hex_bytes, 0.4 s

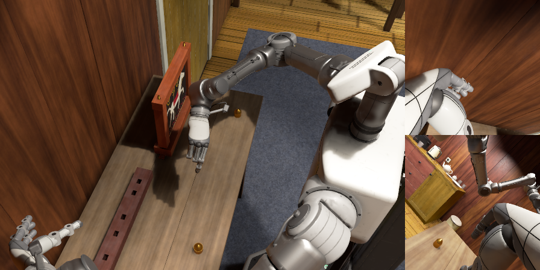R -13 1095 773, -16 89 -43, 1 -44 -90, 34, tips 13 16 134, 16 85 135, 7 47 80, -11 43 72. L -326 817 418, 25 40 88, 95 -29 -13, 104, tips 9 10 133, 25 -112 135, 7 -113 135, -11 -113 131. Base. Camera 1305, 0 78 63, 100 0 0

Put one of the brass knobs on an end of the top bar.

88597BAAD80C7D5461AC38008008008008008008008008008008008007FD7FF7FC800800800000800800800800800800800800800800800800800800800
